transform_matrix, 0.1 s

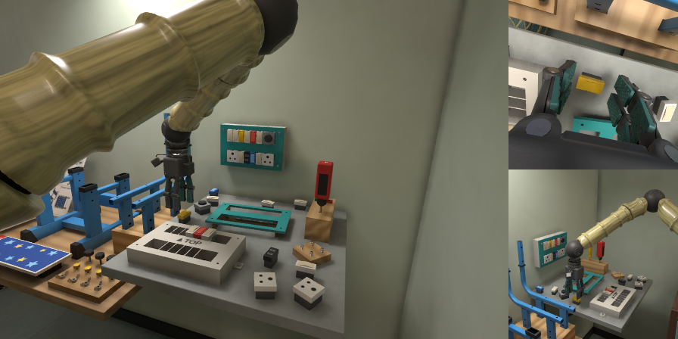R 700 33 73, 0 0 -100, 99 15 0, 58. Base. Camera 103 -576 394, 84 48 -25, 50 -87 3
matrix: -0.151 0.988 0.000 0.700 0.988 0.151 0.003 0.033 0.003 0.001 -1.000 0.073; gripper: 0.058
base: 0.000 0.000 0.000

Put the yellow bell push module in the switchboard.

matrix: -0.152 0.988 0.000 0.700 0.988 0.152 0.002 0.033 0.002 0.000 -1.000 0.052
